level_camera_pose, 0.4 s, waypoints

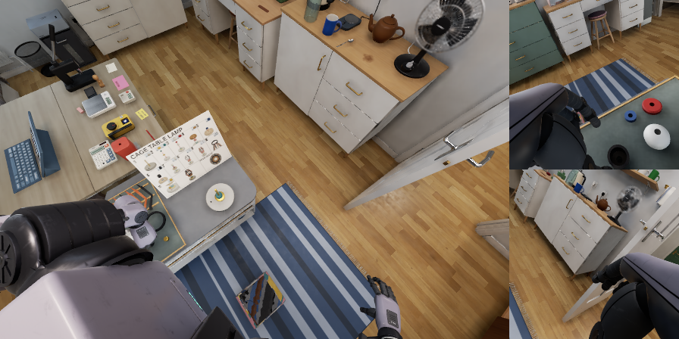R 428 850 -155, 6 97 23, 39 -23 89, 96, tips 15 -12 123, 26 106 124, 5 106 125, -16 106 122, -40 102 103. L -485 892 37, -32 95 -6, -51 -12 85, 33, tips 15 -14 124, 23 -80 126, 5 -43 74, -11 -40 66, -27 -38 59. Base. Head 44 67. Camera 1008, 0 92 39, 100 0 0
R607713211506597523539477589096t500500500i500500500m500500500r500500500l500500500 L379723259468595494449488585033t500500500i500500500m500500500r500500500l500500500 B500500500 E500500

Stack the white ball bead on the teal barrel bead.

L362735245466594501493497600033
